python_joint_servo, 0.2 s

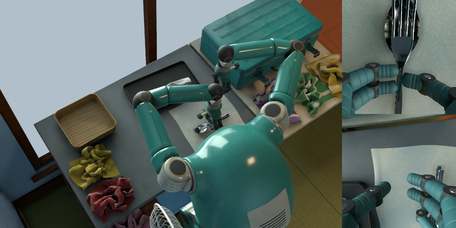R joints 105 83 -60 128 104 -94 -108, 405 -216 882, -3 0 -100, -100 2 3, 22, tips 0 -20 146, 12 19 147, -12 19 147. L joints 121 20 -81 107 -86 83 111, 308 -111 793, -7 0 -100, 100 -3 -7, 3, tips 0 12 129, 12 -8 130, -12 -9 130. Torso joints 350. Base. Camera -403 595 2466, 43 -29 -85, -53 -85 2
right.servo_j([1.840, 1.444, -1.046, 2.233, 1.811, -1.634, -1.878])
right.gripper.move(0.022)
right.move_thumb(0.000, -0.020, 0.146)
right.move_index(0.012, 0.019, 0.147)
right.move_middle(-0.012, 0.019, 0.147)
left.servo_j([2.120, 0.357, -1.411, 1.870, -1.502, 1.442, 1.931])
left.gripper.move(0.003)
left.move_thumb(0.000, 0.012, 0.129)
left.move_index(0.012, -0.008, 0.130)
left.move_middle(-0.012, -0.009, 0.130)
torso.move(0.350)
base.move(0.000, 0.000, 0.000)

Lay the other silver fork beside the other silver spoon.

left.servo_j([2.116, 0.355, -1.415, 1.869, -1.507, 1.439, 1.931])
left.gripper.move(0.000)
left.move_thumb(0.000, 0.008, 0.128)
left.move_index(0.012, -0.005, 0.128)
left.move_middle(-0.012, -0.005, 0.128)
